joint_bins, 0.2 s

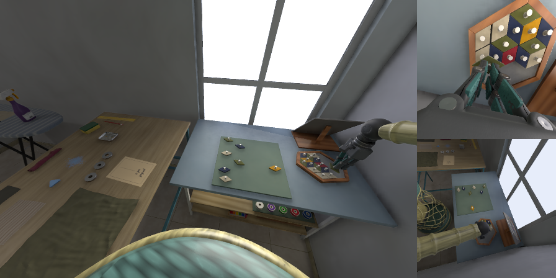R joints 121 40 35 87 119 60 -78, 828 -369 90, -1 1 -100, 96 27 -1, 9. Torso joints 614. Camera 125 37 669, 67 33 -67, 45 -89 0

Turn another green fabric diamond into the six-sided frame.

123 128 125 120 130 124 129 0 128
